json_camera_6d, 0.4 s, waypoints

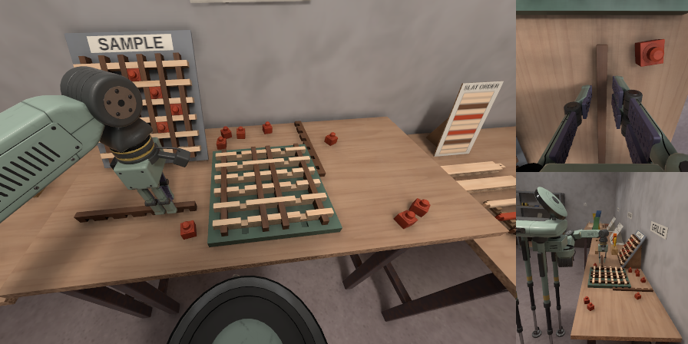R -210 65 447, 0 68 73, 12 72 -68, 27. Base. Head -7 47. Camera 416, 0 -68 -73
{"arm": {"position": [-0.210, 0.065, 0.447], "rotation": [0.993, -0.085, 0.079, 0.116, 0.725, -0.679], "gripper": 0.027}, "base": [0.000, 0.000, 0.000], "head": [-0.123, 0.819]}

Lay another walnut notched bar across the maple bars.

{"arm": {"position": [-0.210, 0.072, 0.454], "rotation": [0.993, -0.083, 0.081, 0.116, 0.726, -0.678], "gripper": 0.027}, "base": [0.000, -0.001, 0.000], "head": [-0.140, 0.818]}
